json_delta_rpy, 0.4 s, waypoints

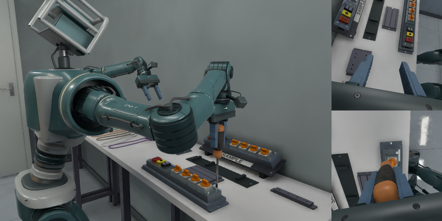R 356 -411 1048, 0 0 -100, -99 -16 0, 29. L 457 105 1122, 0 -66 -75, -100 1 0, 50. Base. Camera -197 -939 1288, 56 81 -18, 82 -57 -1

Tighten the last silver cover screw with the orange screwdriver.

{"right": {"position": {"x": -0.2, "y": -1.2, "z": 10.3}, "rotation": {"roll": -0.1, "pitch": 0.1, "yaw": -0.6}, "grip": 0.00}, "left": {"position": {"x": 0.3, "y": -0.9, "z": 0.0}, "rotation": {"roll": -0.1, "pitch": -0.1, "yaw": 0.0}}, "base": {"forward": 0.0, "left": 0.6, "turn_left": 0.0}}
